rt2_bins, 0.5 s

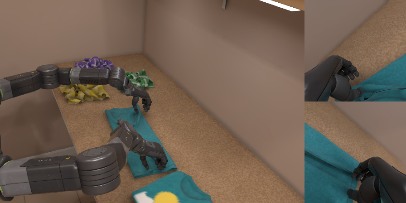R 610 -190 29, 9 -1 -100, 99 -14 9, 27, tips 15 26 125, 21 68 126, 4 68 126, -12 68 122, -27 70 109. L 743 149 43, 8 -1 -100, -99 14 -8, 27, tips 14 -26 125, 21 -68 125, 4 -68 125, -13 -69 121, -28 -70 110. Base. Camera 134 -919 844, 45 72 -52, 87 -50 6

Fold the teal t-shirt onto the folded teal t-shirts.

0 142 130 161 127 124 128 154 128 125 128 128 132 128 128 131 128 128 132 128 128 131 128 144 128 156 127 124 128 152 128 132 128 128 125 128 128 125 128 128 125 128 128 125 128 128 128 128
